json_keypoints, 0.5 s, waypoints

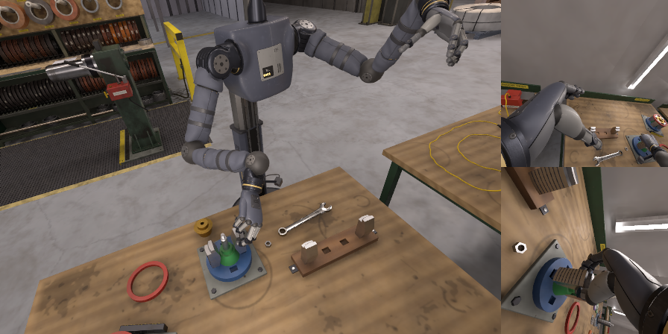R 485 -468 115, -18 -63 -75, 96 -28 0, 30, tips 15 25 124, 24 69 125, 7 70 125, -10 43 56, -22 42 51. L 617 95 515, -4 -80 -59, -100 7 -2, 96, tips 15 12 123, 21 -106 124, 4 -106 125, -13 -107 122, -28 -104 102. Camera 886 -656 722, -65 42 -63, 61 79 -10
{"right": {"points": [506.6, -392.2, 205.7, 460.6, -461.0, 115.2, 509.0, -474.9, 115.2], "thumb": [14.7, 24.5, 124.1], "index": [24.2, 69.5, 125.4], "middle": [6.7, 70.3, 125.3], "ring": [-10.4, 43.1, 55.9], "little": [-21.8, 41.7, 51.1]}, "left": {"points": [621.8, 191.8, 586.7, 559.0, 99.3, 514.1, 674.7, 91.7, 516.5], "thumb": [15.0, 12.0, 123.1], "index": [21.1, -105.6, 124.2], "middle": [4.0, -106.2, 125.3], "ring": [-12.6, -106.9, 121.5], "little": [-28.1, -104.4, 102.2]}}

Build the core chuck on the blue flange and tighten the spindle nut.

{"right": {"points": [506.0, -391.0, 195.1, 466.8, -460.9, 104.0, 500.7, -471.6, 104.6], "thumb": [15.4, 49.6, 116.1], "index": [21.9, 56.5, 121.4], "middle": [5.9, 56.5, 120.2], "ring": [-10.8, 42.8, 55.2], "little": [-21.3, 41.2, 51.6]}, "left": {"points": [621.0, 192.5, 586.9, 558.3, 99.9, 514.4, 674.0, 92.3, 516.8]}}
